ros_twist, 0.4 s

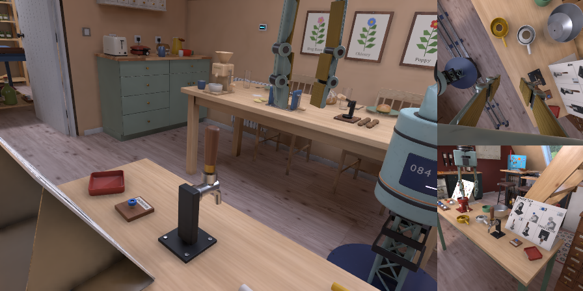R 746 -180 332, -1 1 -100, 84 -54 -1, 60. Camera 1210 48 421, -69 -62 -37, -68 73 7

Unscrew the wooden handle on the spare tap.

twist: {linear: {x: 0.090, y: -0.146, z: 0.009}, angular: {x: 0.01, y: 0.01, z: -1.34}}
gripper: {position: 0.060}
